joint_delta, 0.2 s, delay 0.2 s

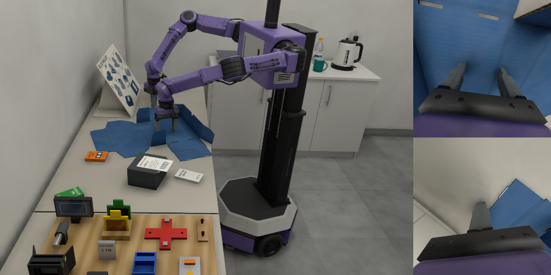R joints 102 38 43 85 -58 -62 7, 540 -264 12, 0 -1 -100, -75 66 -1, 0. L joints 90 11 60 67 -57 -74 -13, 559 50 15, 0 0 -100, 100 5 0, 69. Torso joints 750. Base. Camera 955 1497 793, -34 -81 -47, -93 36 6

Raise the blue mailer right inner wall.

R489544537498555505423501 L493498499496496507494501 B500500500
